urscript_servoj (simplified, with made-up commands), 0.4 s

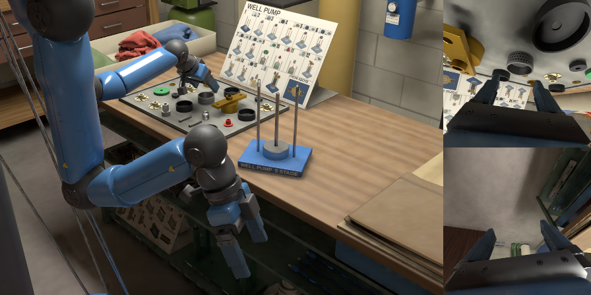R joints 54 -7 133 2 -105 -5, 293 -495 134, 24 -27 -93, 75 66 0, 94. L joints 13 13 89 -12 -61 18, 636 391 70, 58 33 -74, -49 87 0, 70. Torso joints 686. Base. Camera -105 -1170 794, 40 78 -49, 89 -46 -2
right: servoj([0.9417, -0.1255, 2.3213, 0.0364, -1.8252, -0.0812])
right: rq_move(0)
left: servoj([0.2342, 0.2314, 1.5478, -0.2121, -1.0728, 0.3097])
left: rq_move(65)
set_torso([0.686])
set_base([0.000, 0.000, 0.0000])

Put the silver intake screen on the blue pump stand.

left: servoj([0.2333, 0.2281, 1.4497, -0.2255, -0.9737, 0.3365])
set_base([0.000, 0.000, -0.0001])
